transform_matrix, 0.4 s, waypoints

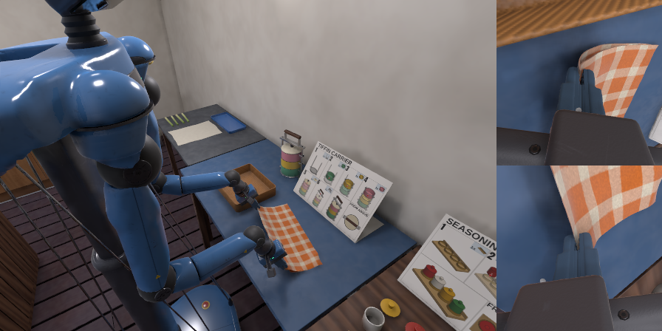R 437 -129 876, 47 -1 -88, 88 -1 47, 3. L 441 209 876, 47 -1 -88, 88 -2 47, 2. Base. Camera 197 -673 1749, 20 80 -57, 96 -28 -6
right matrix: 0.016 0.882 0.472 0.437 1.000 -0.013 -0.010 -0.129 -0.003 0.472 -0.882 0.876; gripper: 0.003
left matrix: 0.019 0.885 0.466 0.441 1.000 -0.018 -0.007 0.209 0.003 0.466 -0.885 0.876; gripper: 0.002
base: 0.000 0.000 0.000

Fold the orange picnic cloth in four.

right matrix: 0.016 0.865 0.502 0.393 1.000 -0.015 -0.007 -0.129 0.002 0.502 -0.865 0.843; gripper: 0.004
left matrix: 0.019 0.869 0.495 0.396 1.000 -0.018 -0.007 0.210 0.003 0.495 -0.869 0.844; gripper: 0.000
